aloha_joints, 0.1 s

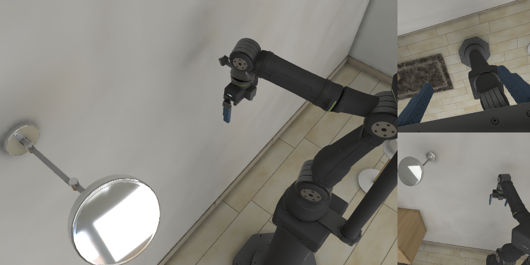R joints -15 -8 87 0 101 15, 317 80 1258, 0 0 -100, 0 -100 0, 110. Camera -120 792 2258, 38 -45 -81, -76 -65 0
[-0.262, -0.146, 1.518, 0.000, 1.769, 0.262, 1.00]

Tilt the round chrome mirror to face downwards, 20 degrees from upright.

[-0.262, -0.146, 1.518, 0.000, 1.769, 0.262, 1.00]
